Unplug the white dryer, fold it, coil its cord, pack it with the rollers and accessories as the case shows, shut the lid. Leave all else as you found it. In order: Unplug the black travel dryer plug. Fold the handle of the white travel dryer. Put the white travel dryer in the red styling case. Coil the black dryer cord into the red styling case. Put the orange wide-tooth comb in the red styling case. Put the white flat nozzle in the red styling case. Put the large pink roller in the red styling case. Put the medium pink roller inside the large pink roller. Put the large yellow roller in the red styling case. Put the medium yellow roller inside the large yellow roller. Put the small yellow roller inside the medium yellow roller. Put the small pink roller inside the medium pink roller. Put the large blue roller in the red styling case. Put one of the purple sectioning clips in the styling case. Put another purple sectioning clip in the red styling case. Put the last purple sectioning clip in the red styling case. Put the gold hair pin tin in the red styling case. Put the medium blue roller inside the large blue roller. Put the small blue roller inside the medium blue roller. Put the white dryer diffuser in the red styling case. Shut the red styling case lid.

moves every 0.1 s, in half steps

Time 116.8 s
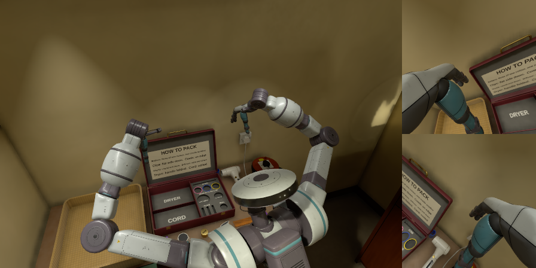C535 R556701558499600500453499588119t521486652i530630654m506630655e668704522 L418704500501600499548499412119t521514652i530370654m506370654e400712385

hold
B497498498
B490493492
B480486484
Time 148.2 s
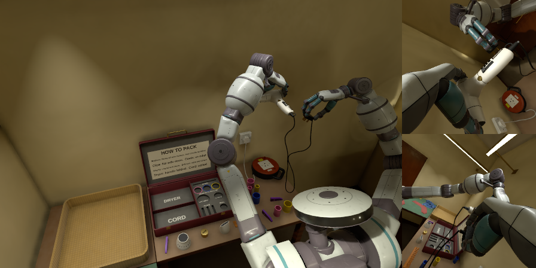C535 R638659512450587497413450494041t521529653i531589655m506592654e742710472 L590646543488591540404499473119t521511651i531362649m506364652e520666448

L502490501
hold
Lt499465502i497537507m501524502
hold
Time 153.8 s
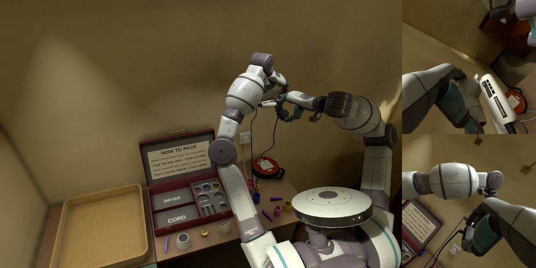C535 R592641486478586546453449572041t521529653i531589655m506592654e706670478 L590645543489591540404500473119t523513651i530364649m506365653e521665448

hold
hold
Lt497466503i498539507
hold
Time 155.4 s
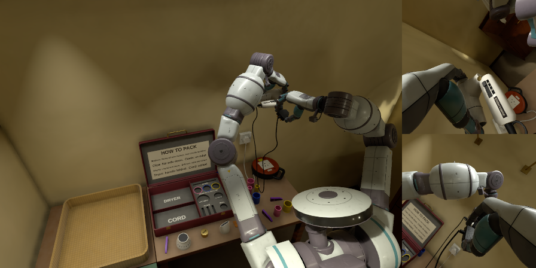C535 R593641486478586546453449572041t521529653i531589655m506592654e706670478 L590645543489591540404500473119t522513651i530364650m506365653e521665448

hold
hold
hold
hold
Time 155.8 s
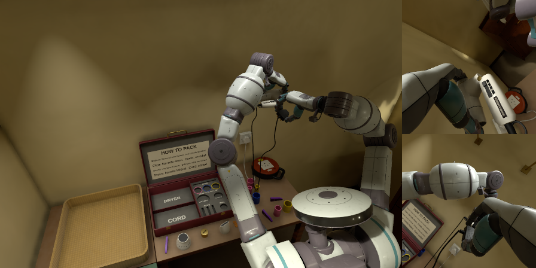C535 R593641486478586546453449572041t521529653i531589655m506592654e706670478 L590645543489591540404500473119t522513651i531363649m507365653e521665448

hold
hold
hold
hold
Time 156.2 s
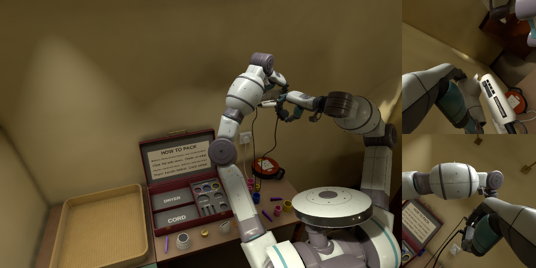C535 R593641486478586546453449572041t521529653i531589655m506592654e706670478 L590645543489591540404500473119t522513651i531363649m507365653e521665448

hold
hold
hold
hold
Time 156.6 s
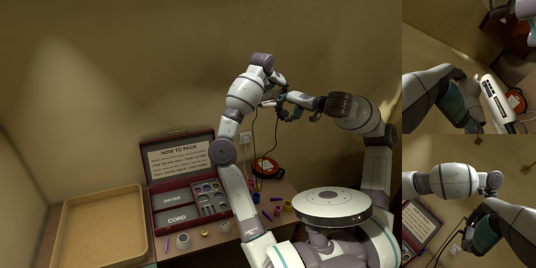C535 R593641486478586546453449572041t521529653i531589655m506592654e706670478 L590645543489591540404500473119t522513651i531363649m507365653e521665448

hold
hold
hold
hold
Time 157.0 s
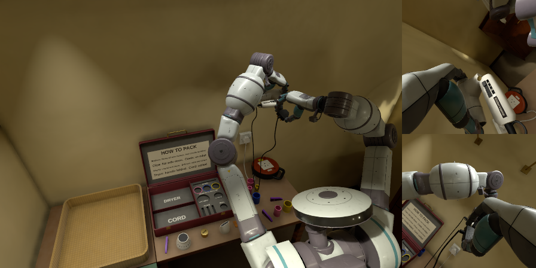C535 R593641486478586546453449572041t521529653i531589655m506592654e706670478 L590645543489591540404500473119t522513651i531363649m507365653e521665448

Rt504543484i498468490m501485496
hold
hold
hold
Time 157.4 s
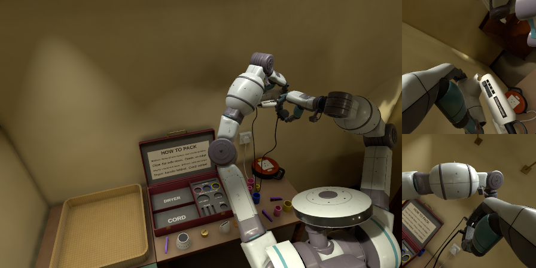C535 R593641486478586546453449572041t521529653i529589655m506592655e706670478 L590645543489591540404500473119t522513651i531363649m507365653e521665448

hold
hold
hold
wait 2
B499502500
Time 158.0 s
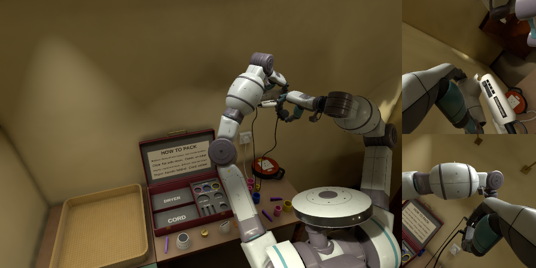C535 R593641486478586546453449572041t521529653i529589655m506592655e706670478 L590645543489591540404500473119t522513651i531363649m507365653e521665448

B497505500
R497498496 B494511500
B491517500
B488522500
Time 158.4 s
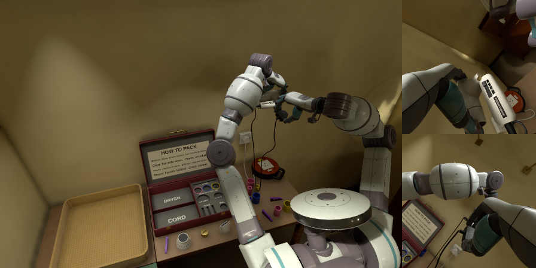C535 R590641483477586546453449573041t521529653i529589655m506592655e702670475 L588646540488591540404500473119t522513651i531363649m507365653e518665445

B485526500
B483530500
B482533500
B481535499
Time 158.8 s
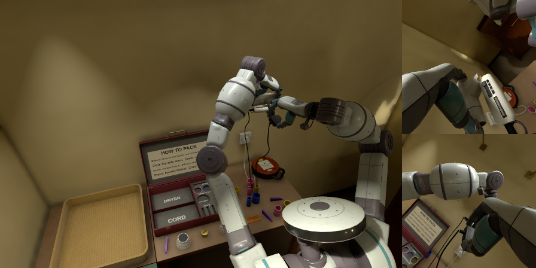C535 R581641474477586546453449572041t521529653i529589655m506592655e692670465 L579645531489591540404500473119t522513651i531363649m507365653e508665435

B480536499
B480536500
B480536500
Rt503543484i500468490 B480535500
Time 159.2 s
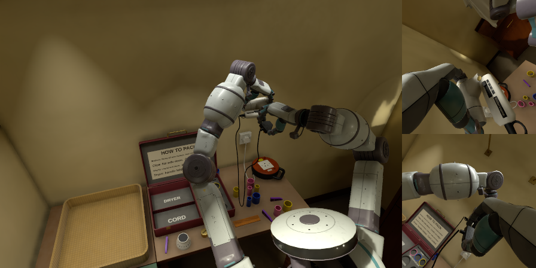C535 R568641462478586546453449572041t521529653i529589655m506592655e680670453 L566645518489591540404500473119t522513651i531363649m507365653e495665422

B482533500
B484530500
Lt496466502i498540506m501523502 B486526500
L504500502499500502500 B488521500
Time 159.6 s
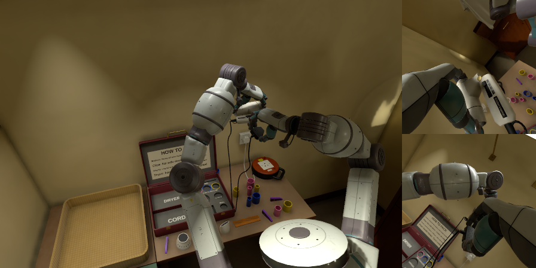C535 R556641450478586546453449572041t520529653i530589655m506592655e669670442 L554645507489591540404500473119t522513651i531363649m507365653e484665412

B491516500
B493511500
L504498502 B496506500
hold
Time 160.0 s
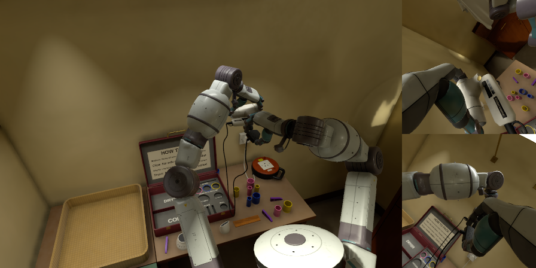C535 R551641445478586546453449572041t520529653i530589655m506592655e665670438 L549645502488591540404499473119t522513651i531364649m507365653e480665407

hold
hold
hold
hold
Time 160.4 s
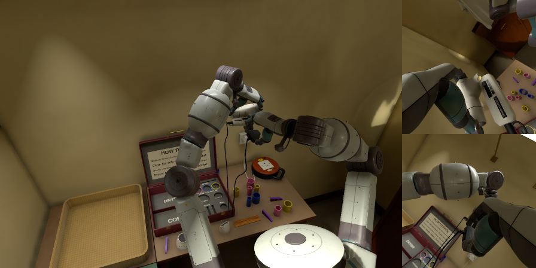C535 R552641446478586546453449573041t520529653i530589655m506592655e665670438 L550646503488591540404499473119t522513651i531364649m507365653e481665408

hold
hold
hold
hold
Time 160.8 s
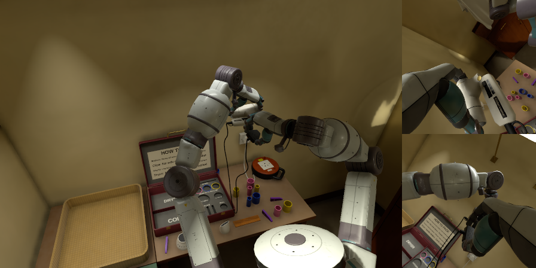C535 R551641445478586546453449572041t520529653i530589655m506592655e665670438 L549645502488591540404499473119t522513651i531364649m507365653e480665407

R501482503504494504500 L483508503
R500462504508488511500e496522516 L460518504
R499446511513484515500e489534526 L436528511497500501500
R497440514515480519500 L421536514
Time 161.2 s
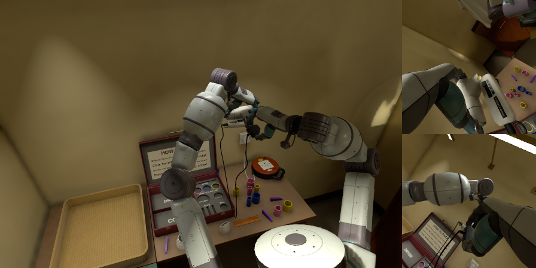C535 R551634447469582549452442566041t520529653i530589655m506592655e664674441 L542649503488591540404499473119t522513651i531364649m507365653e475668407

R499434515514478521500 L411544516497500501500
R502432514516478521500 L405544515e445534490
R501432512516478521500 L406544513498500504500e450532488
R498434513516480521500 L405546511e450534488
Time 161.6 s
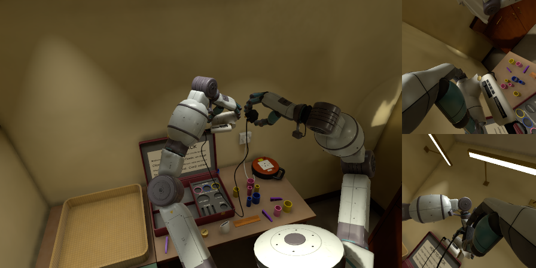C535 R550619450450570551452429551041t520529653i530589655m506592655e665680443 L522659507487591539404497473119t522513651i531364649m507365653e463676406

R496434512516478521500 L407550512496500503500e454534488
R492438512516478521500 L404552512e456532489
R488440510516478521500t505543484 L408552510497500501500e455536487
R486442506516478521500 L408552505e453538483
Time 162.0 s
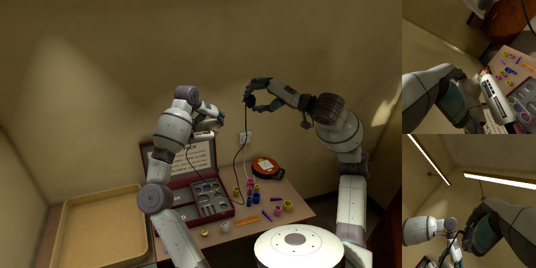C535 R548605453433556549456417534041t520529653i530589655m506592655e663685447 L502671510486592538404496473119t522513651i531364649m507365653e453684403

R481442502516478521500 L409556504e452542480
R474442498516480521500 L410558502e454540479
R460436495513484522500 L413560499e455542478
R447430489509488522500 L411562498e456544476
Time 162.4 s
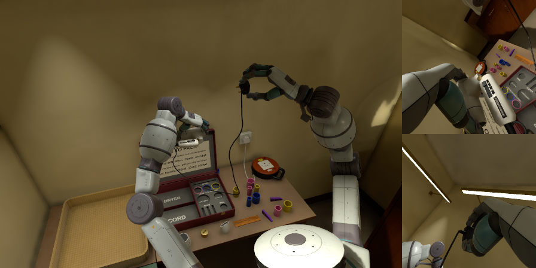C535 R542592453419539544465408518041t520529653i530589655m506592655e656688451 L483684511486592537404496473119t522513651i531364649m507365653e442694399

R436430481508488520500 L414562497e460542478
R430436474508490520500 L419570497e462544479
R427442472508490520500 L428576500499500502500e465546480
R426446470508490520500 L435582501e467548481
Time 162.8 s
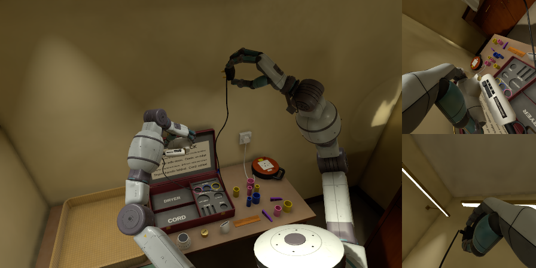C535 R527577449411525539477403511041t520529653i530589655m506592655e641683452 L465700512485592538404495474119t522513651i531364649m507365653e433703394

R422452468508490520500 L442588504e470550480
R420456462508492520500 L448592505e471548481
R418460459507494517500e450496497 L459596506e474550480
R418462454505494512500e414482488 L468598506e479552483
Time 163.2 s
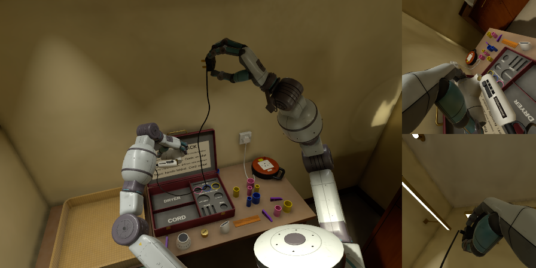C535 R510567442407511534489401504041t520529653i530589655m506592655e625679452 L454720513485592537404495473119t522513651i531364649m507365653e427715390

R420464451504496506500e416470480 L479598507e482552487
R415472451e428462473 L482602509e484552487
R419474448e435458470 L484602510e485550490
R426478447t506543484m500484496e432468470 L488604510e491550491
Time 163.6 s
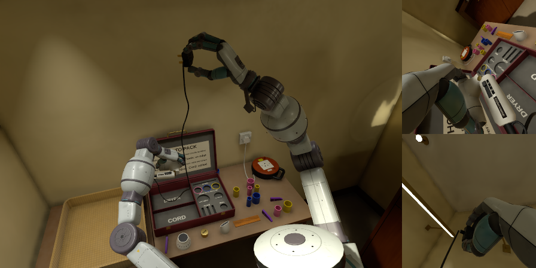C535 R493560432406509532492400502041t520529653i530589655m506592655e609671447 L450743515485592537404495473119t522513651i531364649m507365653e423726388

R453486465e456480480 L487604512e493548492
L486602511e496550491
L488594510e496544494
L493584510e499536497
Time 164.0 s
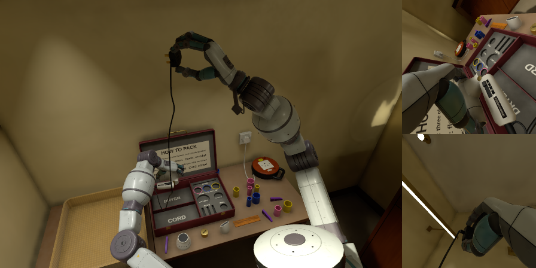C535 R486558428406509533492400502041t521529653i529589655m505592655e603669444 L447763517485592537404495473119t522513651i531364649m507365653e422736386

L495564506e501528498
L494544504e502522496
L496520500e501512498
R501500498 L500504500e501504498
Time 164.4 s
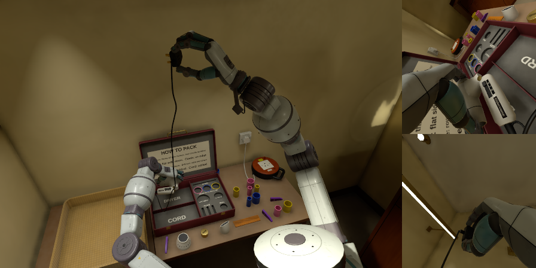C535 R486558428406508533492400502041t521529653i529589655m505592655e603669444 L445777519485592537404495473119t522513651i531364649m507365653e422741386

Le500496500
hold
hold
L499496497t497465503i498539507m501524503
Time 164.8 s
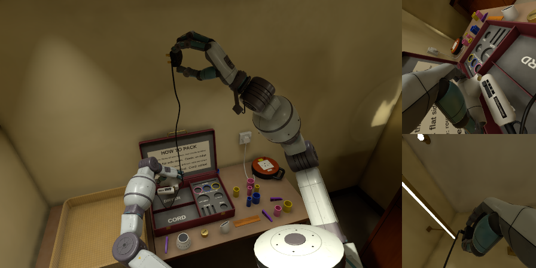C535 R487558429406508533492400502041t521529653i529589655m505592655e603669444 L446777519485592537404495473119t522513651i531364649m507365653e422741386

hold
hold
R504498497 L500496500
hold
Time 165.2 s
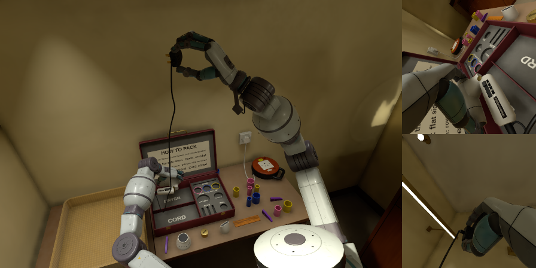C535 R487558428406508533492400502041t521529653i529589655m505592655e603669444 L445777519485592537404495473119t522513651i531364649m507365653e422741386

hold
hold
hold
hold
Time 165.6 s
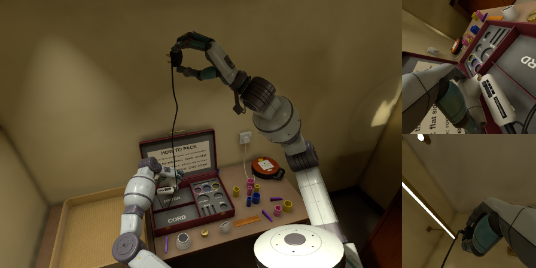C535 R487558428406508533492400502041t521529653i529589655m505592655e603669444 L445777519485592537404495473119t522513651i531364650m507365653e422741386

hold
hold
hold
hold
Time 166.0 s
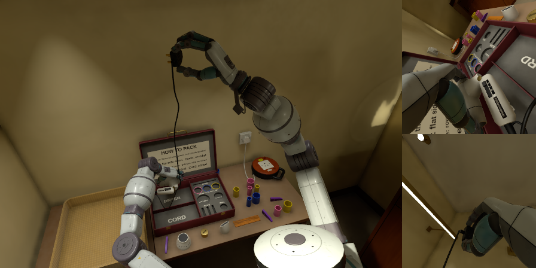C535 R487558428406508533492400502041t521529653i529589655m505592655e603669444 L445777519485592537404495473119t522513651i531364650m507365653e422741386

hold
hold
hold
Lt498465503
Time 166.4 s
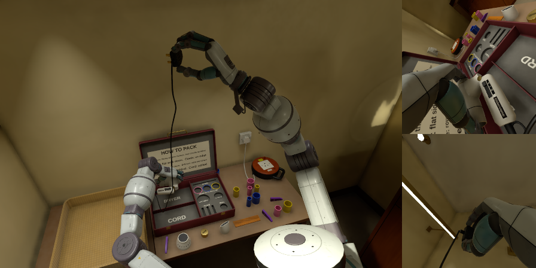C535 R487558428406508533492400502041t521529653i529589655m505592655e603669444 L445777519485592537404495473119t522513651i531364650m507365653e422741386

hold
hold
hold
hold
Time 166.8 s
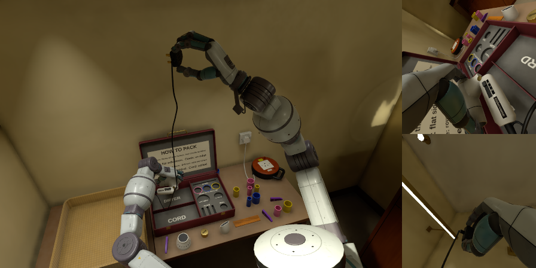C535 R487558428406508533492400502041t521529653i529589655m505592655e603669444 L445777519485592537404495473119t522513651i531364650m507365653e422741386

hold
Rt504543484m501485495
hold
hold
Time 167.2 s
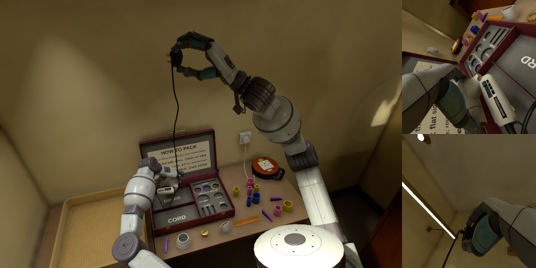C535 R487558428406508533492400502041t521529653i529589655m505592655e603669444 L445777519485592537404495473119t522513651i531364650m507365653e422741386

hold
hold
hold
hold
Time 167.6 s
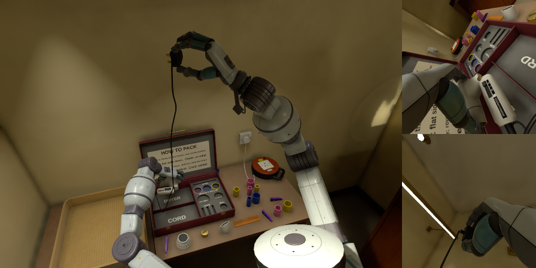C535 R487558428406508533492400502041t521529653i529589655m505592655e603669444 L445777519485592537404495473119t522513651i531364650m507365653e422741386

hold
hold
hold
hold
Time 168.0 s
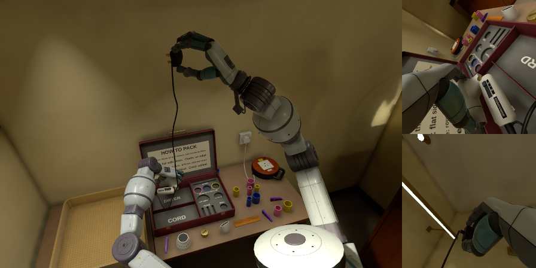C535 R487558428406508533492400502041t521529653i529589655m505592655e603669444 L445777519485592537404495473119t522513651i531364650m507365653e422741386

hold
hold
hold
hold
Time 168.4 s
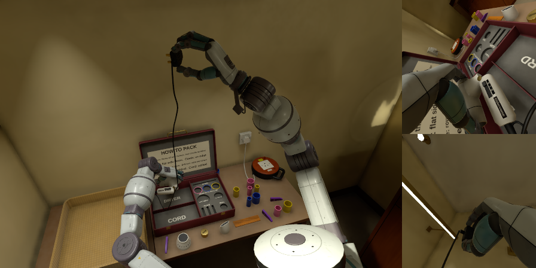C535 R487558428406508533492400502041t521529653i529589655m505592655e603669444 L445777519485592537404495473119t522513651i531364650m507365653e422741386

L507524499501500498500
L513550500504502497500
R498500499 L513568500504502497500
L511564501503502499500e499532488
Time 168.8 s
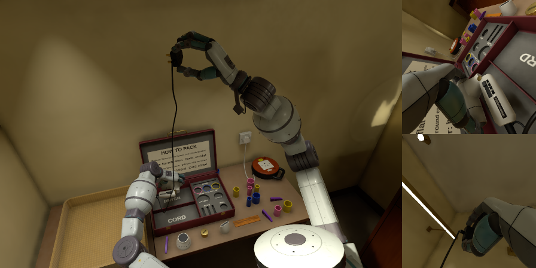C535 R487558428406508533492400502041t521529653i529589655m505592655e603669444 L447786519486591539403497474119t522513651i531364650m507365653e422746385

L507562499e501526494
L503556499e502524492
L503546499e502518496
L501534498
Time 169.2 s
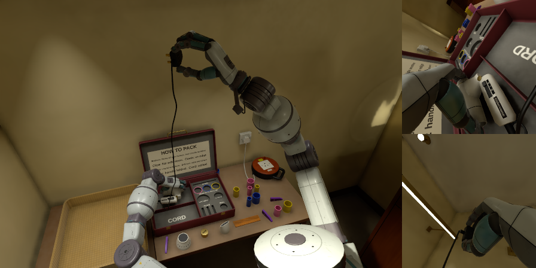C535 R487558428406508533492400502041t521529653i529589655m505592655e603669444 L448799519487591540403497474119t522513651i531364650m507365653e422752384

L500514500
L500502500
hold
hold
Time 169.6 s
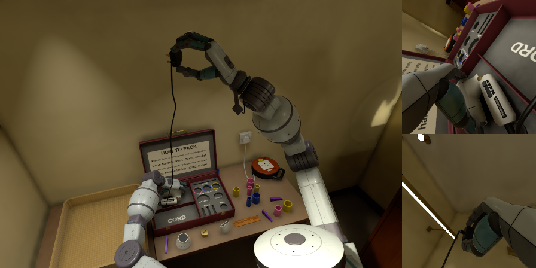C535 R486558428406508533492400502041t521529653i529589655m505592655e603669444 L448801519487591540403497474119t522513651i531364650m507365653e423753384

hold
hold
hold
L502496501
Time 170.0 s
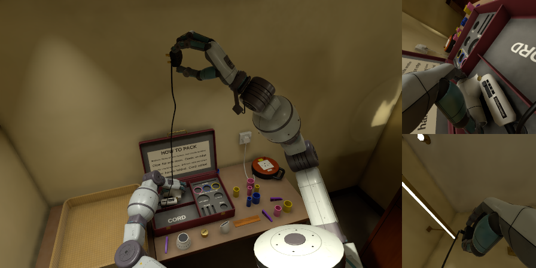C535 R486558428406508533492400502041t521529653i529589655m505592655e603669444 L448801519487591540403497475119t522513651i531364650m507365653e423753384

hold
hold
hold
hold
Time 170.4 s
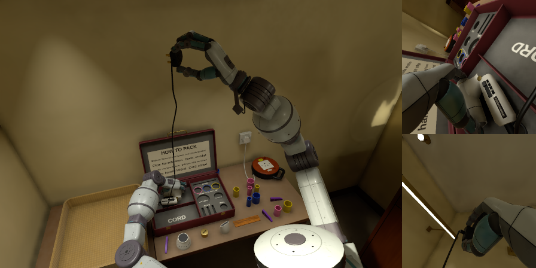C535 R487558428406508533492400502041t521529653i529589655m505592655e603669444 L448801520487591540403497475119t522513651i531364650m507365653e423753385

Rt503543484
L501500498
L501504498t499465503m500524502
L501508498
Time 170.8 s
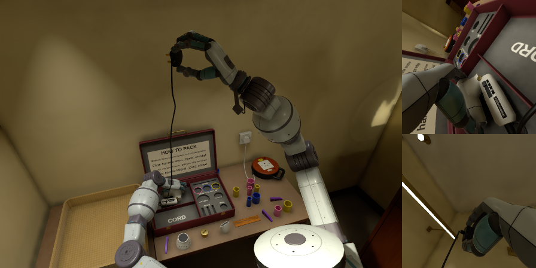C535 R487558428406508533492400502041t519529653i529589655m505592655e603669444 L448802520487591540403497475119t522513651i531364650m507365653e423753384

L500510500
L500510500
L501506498
L501496498
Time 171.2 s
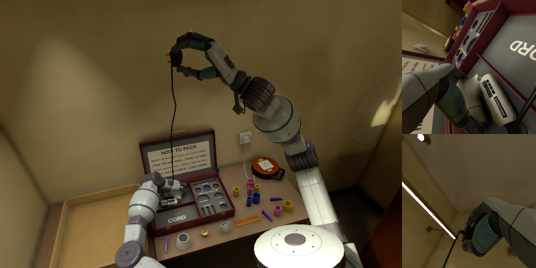C535 R487558428406508533492400502041t519529653i529589655m505592655e603669444 L448803519487591540403497474119t523514651i530364649m506365653e423754384

hold
hold
hold
hold
